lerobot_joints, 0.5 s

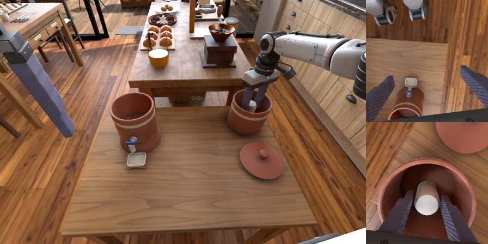R joints 89 38 -111 42 106 -75 -10, 597 -423 100, 0 0 -100, -21 98 0, 53. L joints 130 43 -98 111 124 -98 68, 360 170 392, 0 0 -100, 0 100 0, 128. Torso joints 360. Base. Head -15 47. Camera 147 -20 588, 66 -18 -73, -26 -97 0
{"right_j1.pos": 88.8, "right_j2.pos": 37.9, "right_j3.pos": -110.9, "right_j4.pos": 42.1, "right_j5.pos": 106.0, "right_j6.pos": -75.0, "right_j7.pos": -10.2, "right_grip.pos": 41, "left_j1.pos": 130.2, "left_j2.pos": 43.0, "left_j3.pos": -97.9, "left_j4.pos": 110.9, "left_j5.pos": 124.4, "left_j6.pos": -98.1, "left_j7.pos": 68.3, "left_grip.pos": 100, "t1.pos": 359.7, "forward.pos": 0.0, "left.pos": 0.0, "turn_left.pos": 0.0, "pan.pos": -15.0, "tilt.pos": 47.0}

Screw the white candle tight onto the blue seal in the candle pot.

{"right_j1.pos": 87.9, "right_j2.pos": 38.4, "right_j3.pos": -108.3, "right_j4.pos": 42.9, "right_j5.pos": 103.5, "right_j6.pos": -75.5, "right_j7.pos": -71.1, "right_grip.pos": 41, "left_j1.pos": 130.1, "left_j2.pos": 43.0, "left_j3.pos": -97.9, "left_j4.pos": 111.0, "left_j5.pos": 124.3, "left_j6.pos": -98.0, "left_j7.pos": 68.2, "left_grip.pos": 100, "t1.pos": 360.4, "forward.pos": 0.0, "left.pos": -0.1, "turn_left.pos": 0.0, "pan.pos": -15.0, "tilt.pos": 46.9}
